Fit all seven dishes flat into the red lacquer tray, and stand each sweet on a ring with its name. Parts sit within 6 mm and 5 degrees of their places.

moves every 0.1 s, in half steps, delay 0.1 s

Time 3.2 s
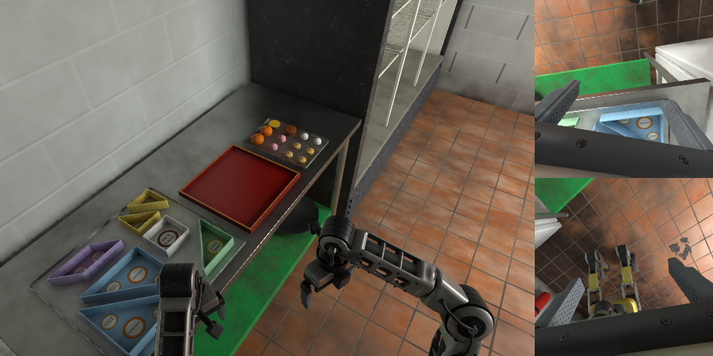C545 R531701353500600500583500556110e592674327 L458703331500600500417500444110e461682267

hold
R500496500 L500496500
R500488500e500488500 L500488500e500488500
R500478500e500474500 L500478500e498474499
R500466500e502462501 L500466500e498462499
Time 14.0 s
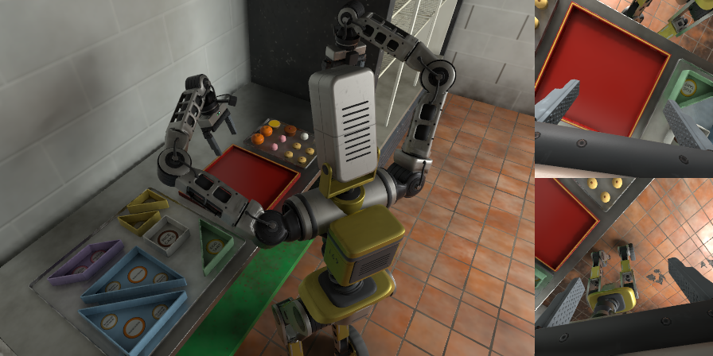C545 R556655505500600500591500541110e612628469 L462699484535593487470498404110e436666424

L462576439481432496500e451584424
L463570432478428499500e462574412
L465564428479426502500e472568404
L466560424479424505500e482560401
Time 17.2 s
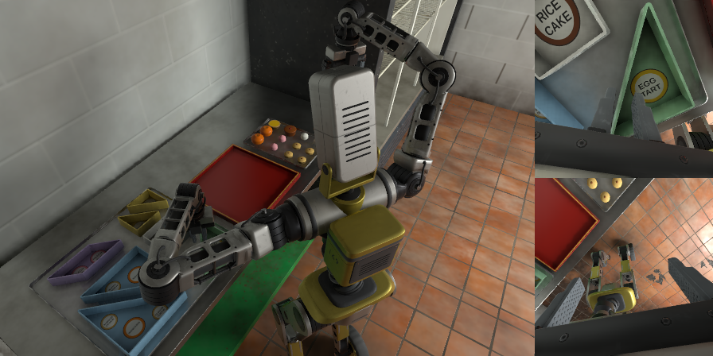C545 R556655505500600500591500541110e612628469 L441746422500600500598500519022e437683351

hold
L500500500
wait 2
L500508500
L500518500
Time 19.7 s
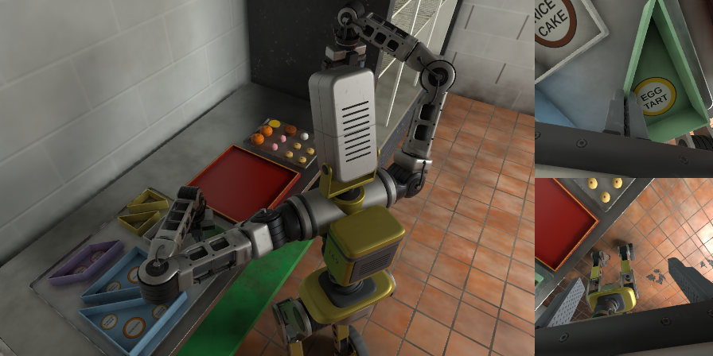C545 R556655505500600500591500541110e612628469 L441745423499600500598501519003e437683351

L508454540500482497500
L514476566500472497500
L519492590500462500500
L523496605500454500500
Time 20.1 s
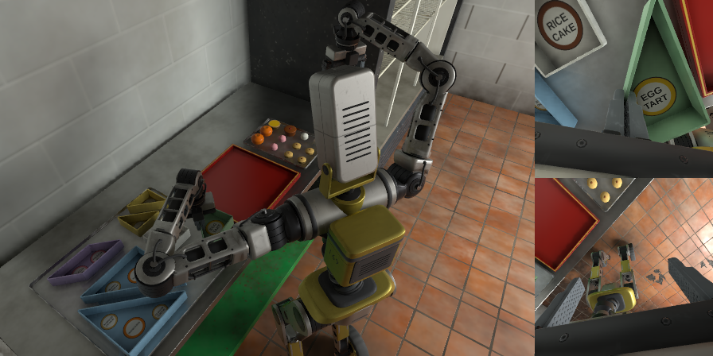C545 R556655505500600500591500541110e612628469 L443737431500600500595500531003e431689360

L526498612500450500500e466570645
L528500613500450500500e483550640
L529500614502450501500e498524634
L528500613502450501500e505500617
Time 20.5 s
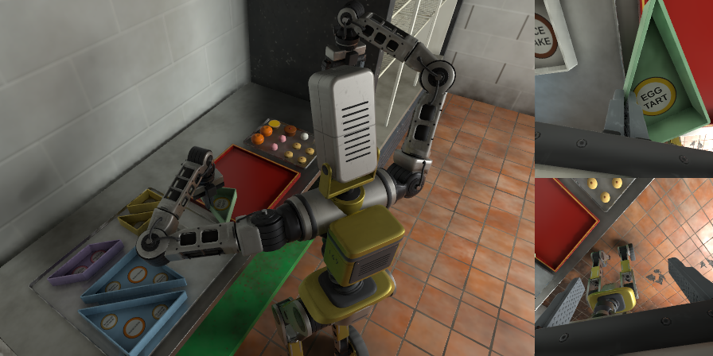C545 R556655505500600500591500541110e612628469 L449737456500600499576500566003e423704397

L528498613503452500500e512478607
L526498615503452500500e518468599
L525500613502450501500e529474601
L525500613502450501500
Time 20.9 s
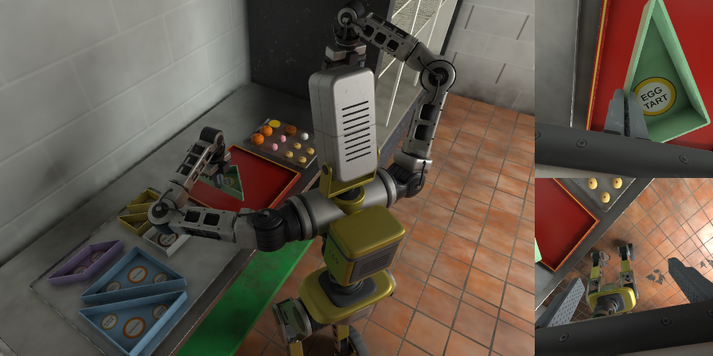C545 R556655505500600500591500541110e612628469 L454736481500600499547501588003e428699420

L525502613503450500500
L525506613503450500500
L526510612503450500500
L524512611503452500500
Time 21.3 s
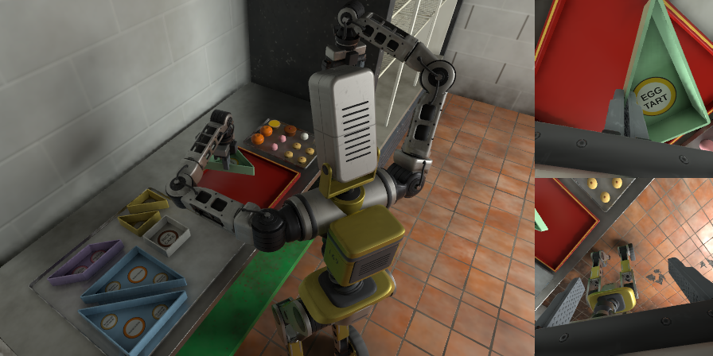C545 R556655505500600500591500541110e612628469 L459737502500600499517501599003e436699436

L521512598503458500500
L516512578503466500500
L510508549503478500500
L503504527503490500500
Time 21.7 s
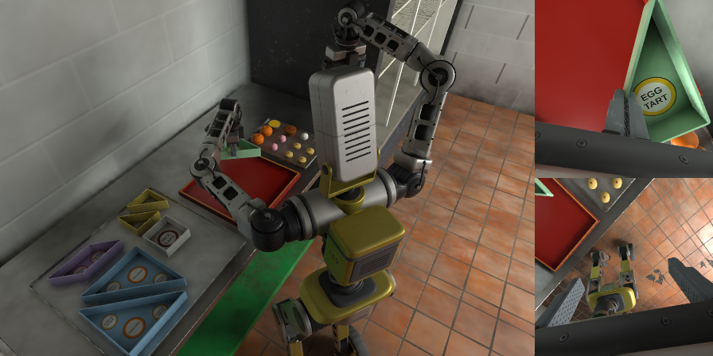C545 R556655505500600500591500541110e612628469 L464740522500600499486501599003e451697452

L499502512
hold
hold
hold
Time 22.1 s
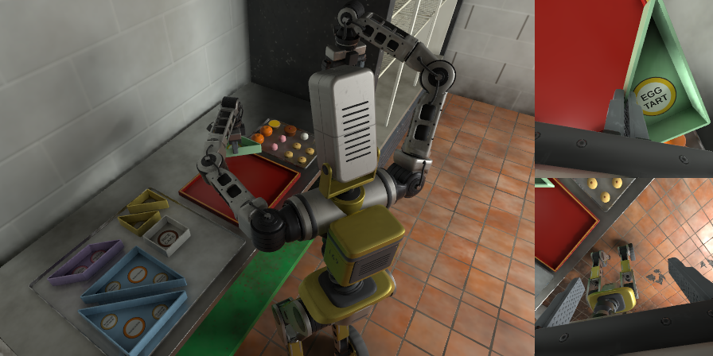C545 R556655505500600500591500541110e612628469 L464740525500600500481500598003e455696455

L500508500502498501500
L500516500
L500522500
L500524500
L500526500
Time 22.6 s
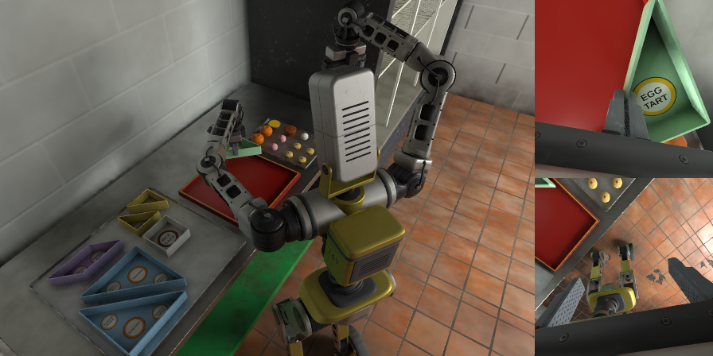C545 R556655505500600500591500541110e612628469 L464743525500600501480499598003e454698454

L500524500
L500524500
L500524500
L499522502
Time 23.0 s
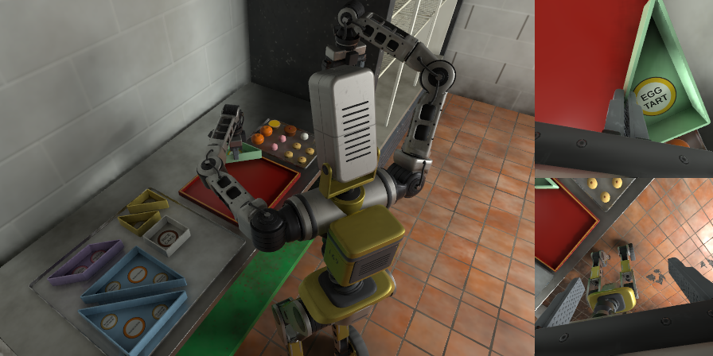C545 R556655505500600500591500541110e612628469 L465749525500600500480500598003e454701454

L498518503
L499512504
L500508503
hold
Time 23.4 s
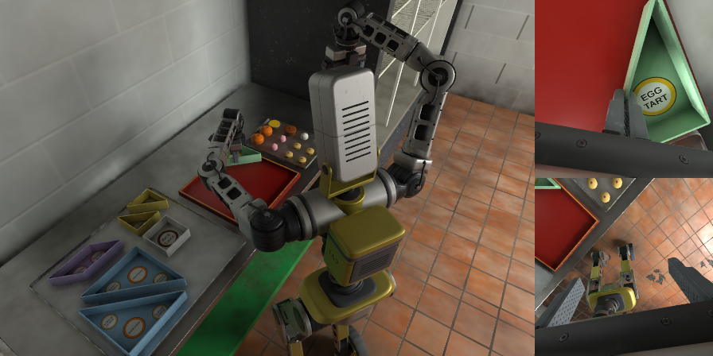C545 R556655505500600500591500541110e612628469 L464753526500600501480500598003e455703454

hold
hold
L500502500500500500519
hold
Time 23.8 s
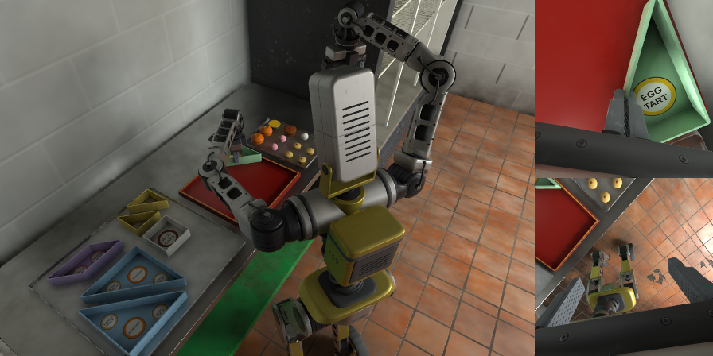C545 R556655505500600500591500541110e612628469 L464753526500600501480499598003e455703454

hold
hold
L500496500
L500492500
L500478500
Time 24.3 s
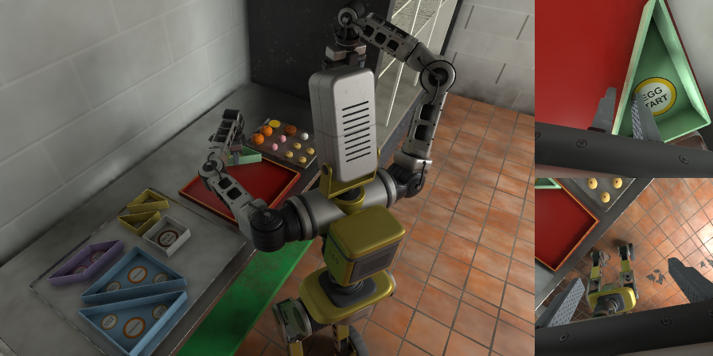C545 R556655505500600500591500541110e612628469 L464753526500600501480499598022e455703454

L501462498
L495454494500504500500
L484456484500510500500
L470468466500518500500
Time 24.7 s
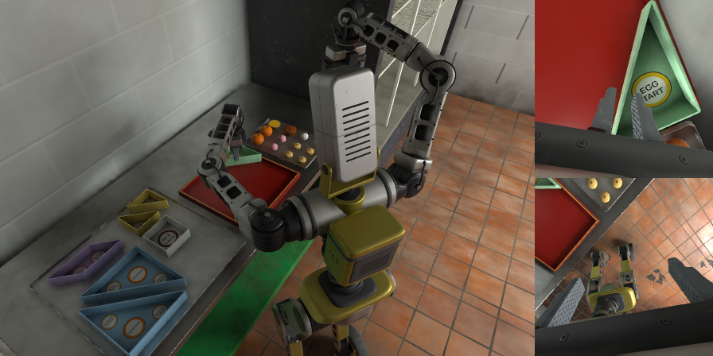C545 R556655505500600500591500541110e612628469 L464745525500600501482499598022e453699453

L452482446500530500500
L439494430498538499500
L432500420498544499500
L429500417500546500500
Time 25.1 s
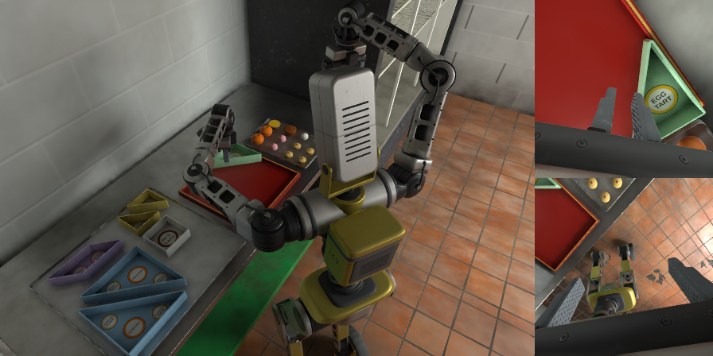C545 R556655505500600500591500541110e612628469 L453742513500600501505499600022e439699440

L427500416500546500500
L427500416498546499500
L428500415498548499500
L428500415500548500500
